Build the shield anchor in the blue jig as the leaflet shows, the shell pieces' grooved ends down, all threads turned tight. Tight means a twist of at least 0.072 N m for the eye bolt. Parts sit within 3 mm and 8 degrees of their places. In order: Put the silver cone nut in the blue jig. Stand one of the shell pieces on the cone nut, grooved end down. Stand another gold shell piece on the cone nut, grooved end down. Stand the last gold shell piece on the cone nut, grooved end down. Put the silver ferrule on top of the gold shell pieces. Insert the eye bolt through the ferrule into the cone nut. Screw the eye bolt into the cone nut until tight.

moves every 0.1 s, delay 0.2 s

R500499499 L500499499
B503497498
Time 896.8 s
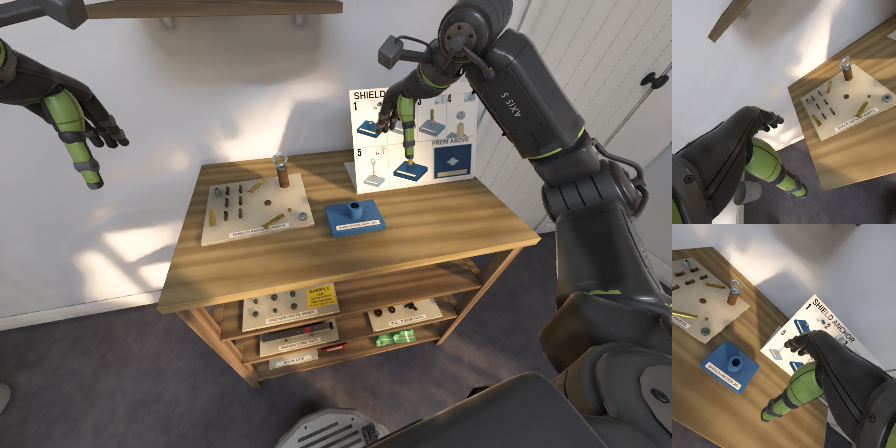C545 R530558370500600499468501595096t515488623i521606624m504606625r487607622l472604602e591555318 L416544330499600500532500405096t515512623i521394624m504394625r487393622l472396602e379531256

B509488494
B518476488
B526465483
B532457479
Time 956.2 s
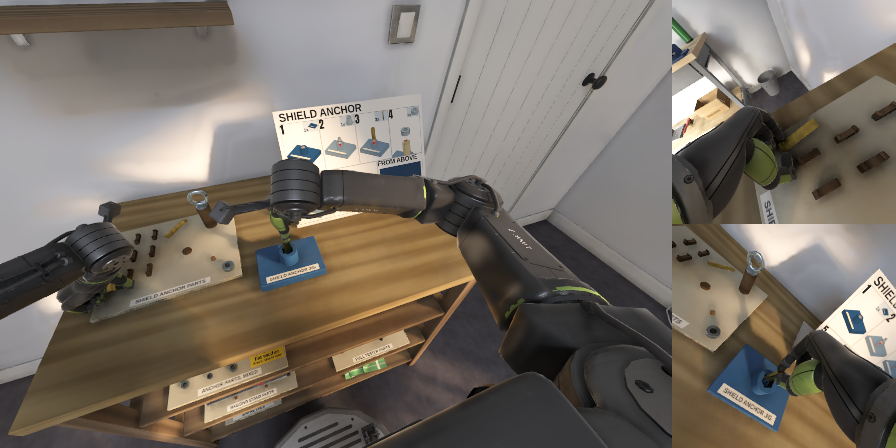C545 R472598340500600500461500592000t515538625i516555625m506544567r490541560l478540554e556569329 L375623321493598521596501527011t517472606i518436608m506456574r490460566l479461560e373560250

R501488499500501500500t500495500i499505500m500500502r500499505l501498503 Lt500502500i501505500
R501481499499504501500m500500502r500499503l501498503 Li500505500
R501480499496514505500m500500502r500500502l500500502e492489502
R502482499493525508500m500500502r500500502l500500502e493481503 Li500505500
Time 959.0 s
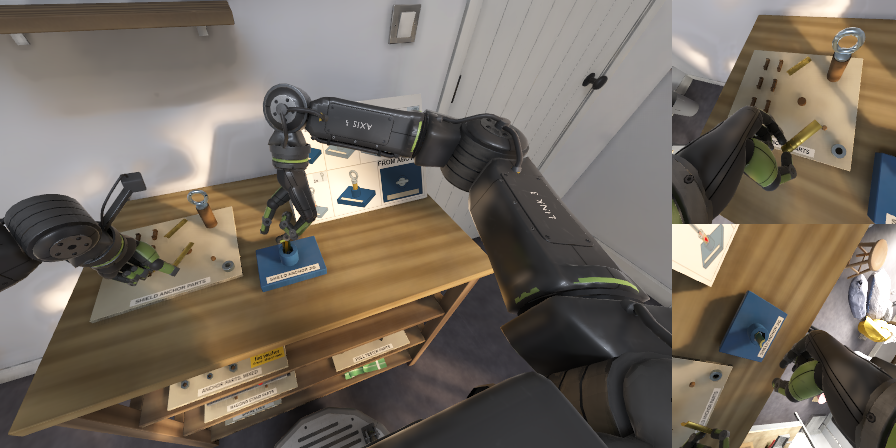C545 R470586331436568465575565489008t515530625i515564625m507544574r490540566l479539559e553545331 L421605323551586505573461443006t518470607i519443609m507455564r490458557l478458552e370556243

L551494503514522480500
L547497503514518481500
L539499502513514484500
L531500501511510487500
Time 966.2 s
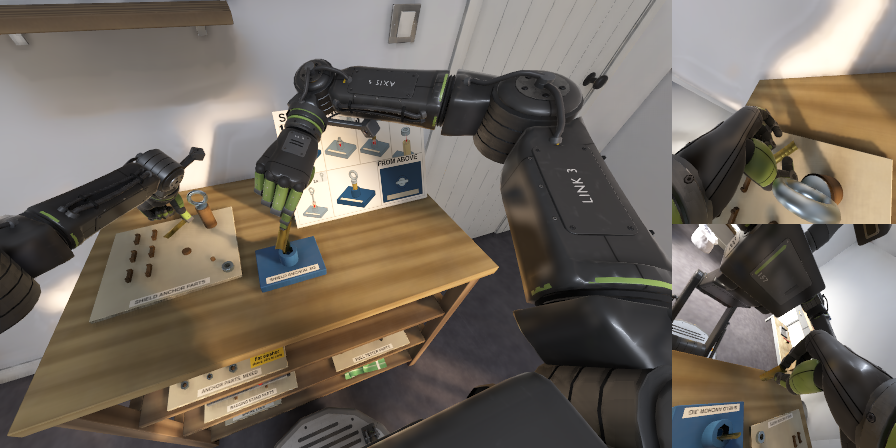C545 R479570323470592476484470406000t515540625i517555626m507544567r490541560l479540554e560530327 L392615372503600505590500457020t517478607i517428607m507457574r490460566l479461559e401556282

R499515509498534488500
R498515508499535489500
R497514508500536490500
R495514508500536491500e507477488
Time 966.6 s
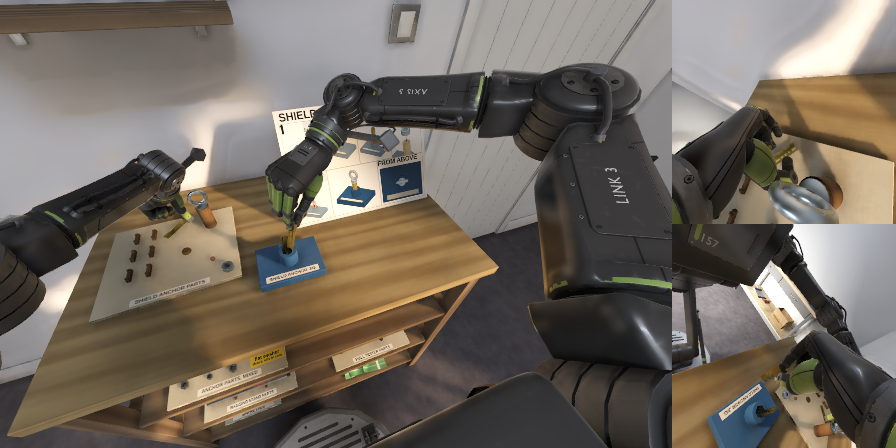C545 R481577328479596484434474429000t515540625i517554626m507544568r490541560l479540554e571527323 L392616372502600505590500457020t517478607i517428607m507457574r490460566l479461559e402556283

R494514508501535492500t500506498i501494498e499471487
R494514507502534493500e489465486
R494512506502530494500m500500499e482465486
R495509504502523496500e478469487 L500499499
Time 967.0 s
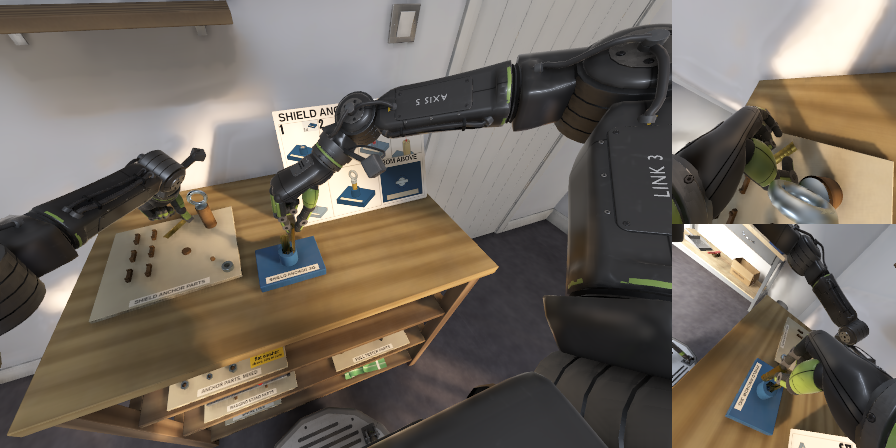C545 R479585333488599494403487480000t515540625i517554626m507544568r490541560l479540554e573513317 L391616372502600505590500457020t517478607i517428607m507457574r490460566l479461559e402556283

R497506503502517497500e478475488
R498504502502513498500
R498503501502509498500
R499501500501506499500
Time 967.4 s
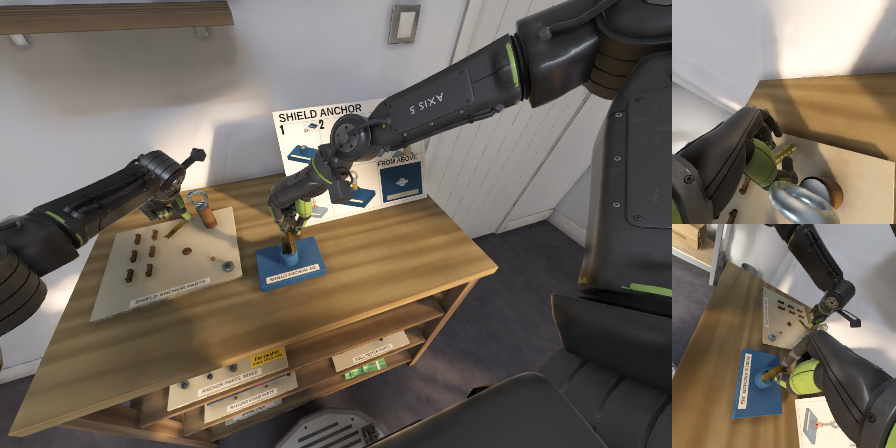C545 R478589336493600499401493510000t515540625i517554626m507544567r490541560l479540554e566504312 L392616373502600505590500457020t517478607i517428607m507457574r490460566l479461559e402557283

hold
R500500499
hold
hold
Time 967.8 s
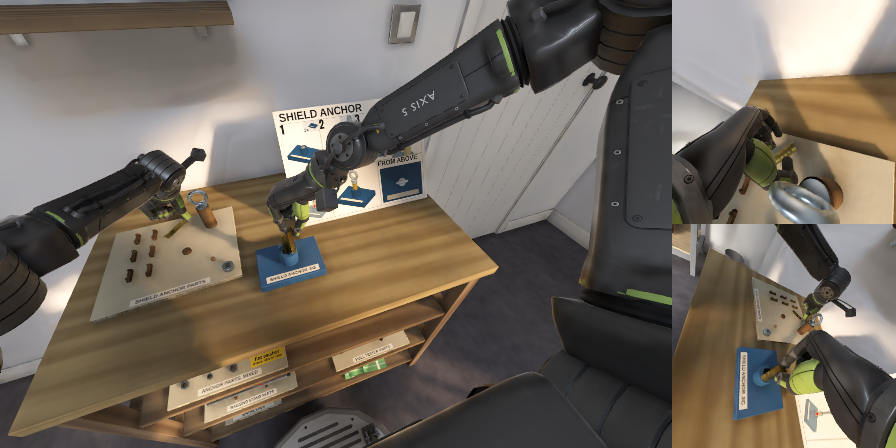C545 R477590336495600501402495520000t515540625i517554626m507544567r490541560l479540554e561499310 L392616373502600505590500457020t517478607i517428607m507457574r490460566l479461559e402557283

hold
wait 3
L500498498
R500499499
hold
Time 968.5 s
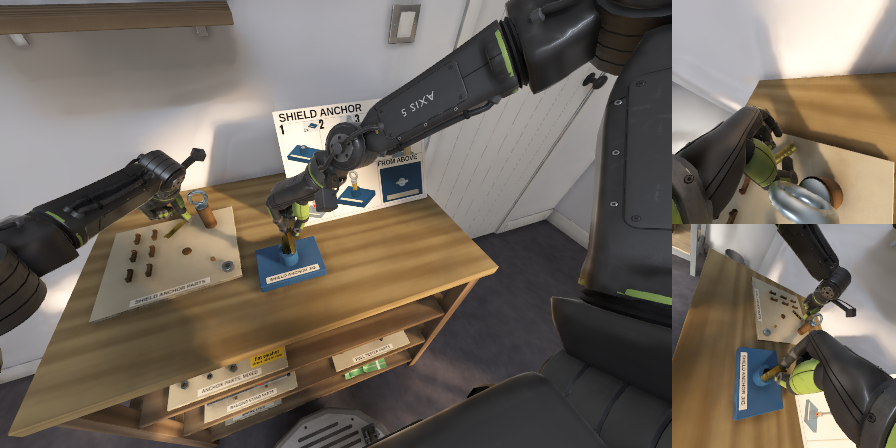C545 R477590336495600501402495520000t515540625i517554626m507544567r490541560l479540554e561499310 L392616372502600505590500457020t517478607i517428607m507457574r490460566l479461559e402557283

hold
R499499502499497500500 L499507499t500499499i500501500
R498500504498493501500e512523516 L497515498500499501500t500496499i500503500m500500499r500500499l500500499
R498501506498490501500 L498516498t500499499i500501500m500500501r499500500l500501500
R499501507498491501500 L499510499501500500500t500497499i500502499m500500499r500500499l500500499
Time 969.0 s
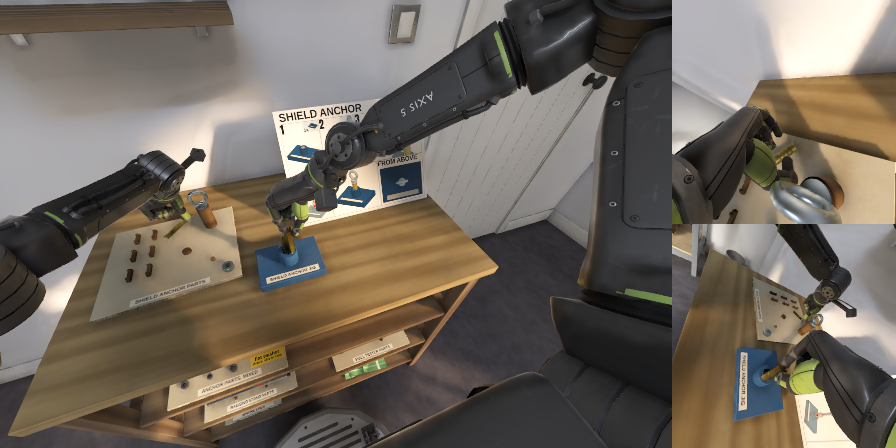C545 R477590337495600500402495518000t515540625i517554626m507544567r490541560l479540554e561501311 L391617373502600505590500457020t517477607i517428607m507457574r490460566l479461559e402557283

R496501504498495501500 L500504499t500501500i500501500m500500501r500500501l500500501
R494501500 L500500498t500498500i500503500m500500499r500500499l500500499
R495500498 Lt501499501i500501501m500500501r500500501l500500501
R499501499 Lt500499500i500501500r500499500l501500500
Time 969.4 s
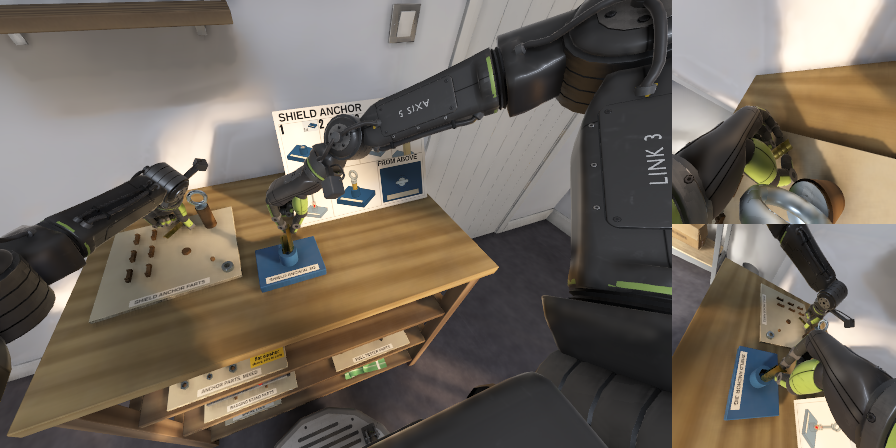C545 R475591339493600496400494506000t515540625i517554626m507544567r490541560l479540554e565510317 L390622372502600506590501457016t517475606i517431607m507457574r490460566l479461559e402560282

R501503500 Lt500501500r500500501l500500501
R501504500 Lt500501500
R501504499 Lt500500501
R502505498 Li500500501
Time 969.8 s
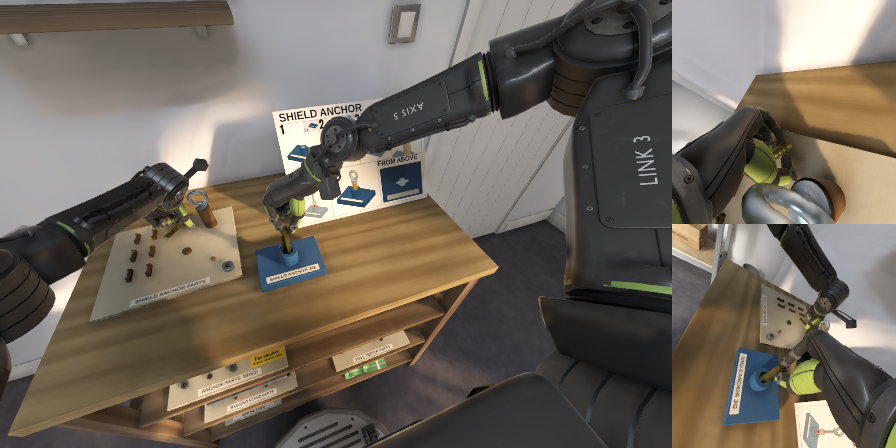C545 R474592339493600496400494506000t515540625i517554626m507544567r490541560l479540554e564511318 L390622372502600506590501457014t517474606i517432607m507457574r490460566l479461559e402560283

R502506498
R501506499
R500505499
R500505499
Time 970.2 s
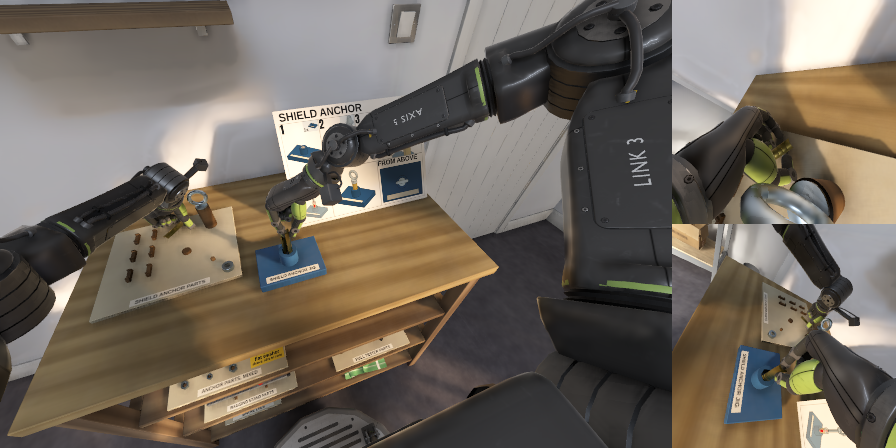C545 R475595339493600496400494507000t515540625i517554626m507544567r490541560l479540554e564512319 L391622372502600506590501457015t517474607i517432608m507457574r490460566l478461560e402560283

hold
R500501498
hold
hold
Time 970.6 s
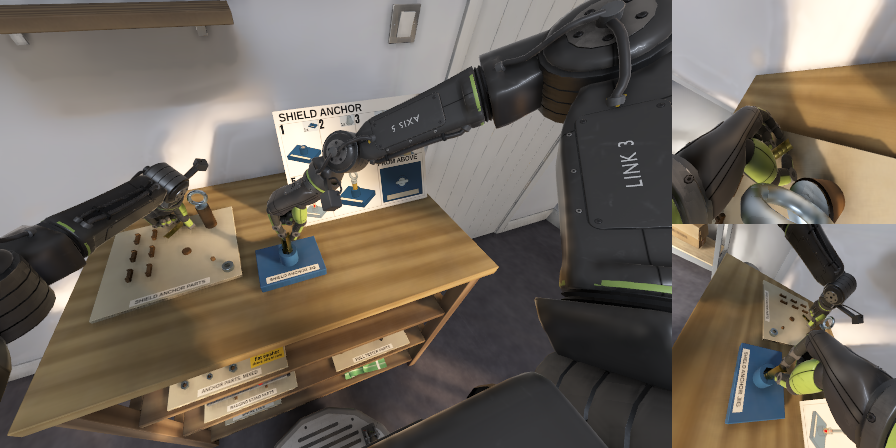C545 R475597339493600496400494507000t515540625i517554626m507544567r490541560l479540554e564513319 L391622372502600506590501457014t517474607i517432608m507457574r490460566l478461560e402560283

hold
hold
Rt501505499m500500501r500500501
hold
hold
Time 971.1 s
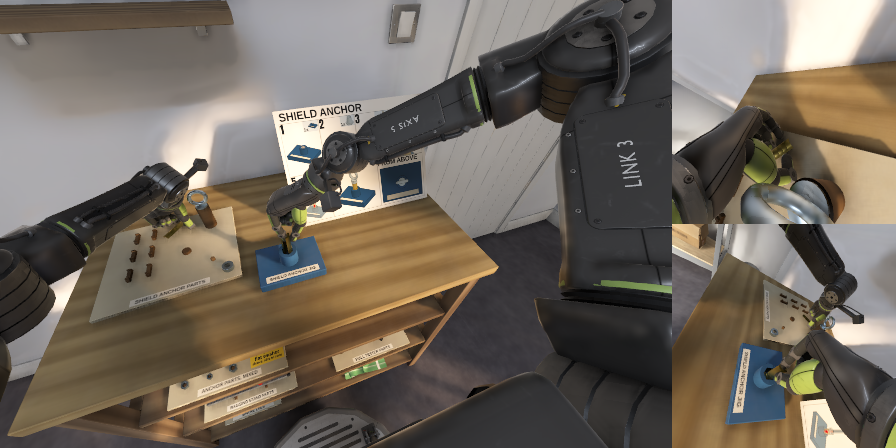C545 R475597339493600496400494507000t515540625i517554626m507544567r490541560l479540554e564513319 L391622372502600506590501457014t517474607i517432608m507457574r490460566l478461560e402560283

Rt500503499i500497499 L500499499t501495500i501505500
R501499498t500500499i500501500m500500499r500500499 L500500499
R502498498t500498500i500502500 Li501505500
R502497498t500496500i500504500 Li500505500
